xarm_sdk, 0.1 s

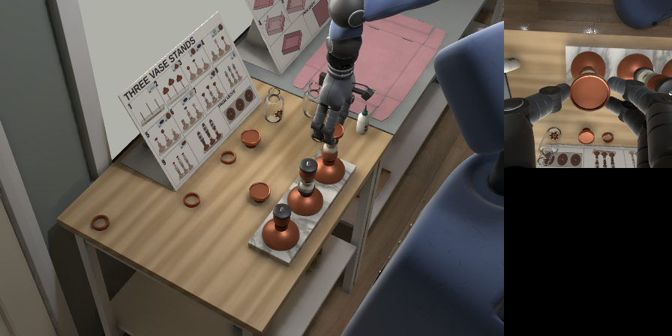R 609 -314 183, -2 1 -100, -28 96 1, 47, tips 0 -35 177, 15 35 178, -15 35 178. Base. Camera -178 660 1399, 50 -45 -74, -66 -75 1
arm.set_servo_cartesian([609.1, -313.7, 182.6, 179.2, -0.7, -164.0])
arm.set_gripper_position(265)
arm.move_thumb(0.0, -34.9, 176.5)
arm.move_index(15.2, 35.3, 177.7)
arm.move_middle(-15.2, 34.8, 177.6)
base.move(0.0, 0.0, 0.0)

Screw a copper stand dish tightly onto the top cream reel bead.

arm.set_servo_cartesian([607.5, -313.3, 182.2, 179.2, -0.8, -189.0])
arm.set_gripper_position(183)
arm.move_thumb(0.0, -25.3, 174.5)
arm.move_index(15.2, 27.9, 176.9)
arm.move_middle(-15.2, 27.6, 176.1)
